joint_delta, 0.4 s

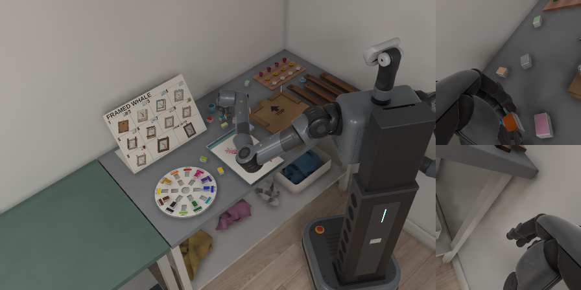R joints -43 21 -41 135 -42 -67 63, 291 -172 729, 1 1 -100, 92 -39 1, 96, tips 17 -13 122, 29 106 123, 6 107 125, -18 107 121. L joints -12 62 11 107 53 -61 17, 507 524 849, 0 0 -100, -99 -14 0, 25, tips 16 -26 123, 25 -68 124, 6 -67 125, -13 -42 57. Torso joints 599. Base. Camera -1047 619 2252, 69 -1 -72, -12 -99 -10

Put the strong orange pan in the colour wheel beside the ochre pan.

R500500500500499500500500t500500500m500500500r500500500 L344473661515566510414485t501484495i499508498m500509497r500501500 B500500500
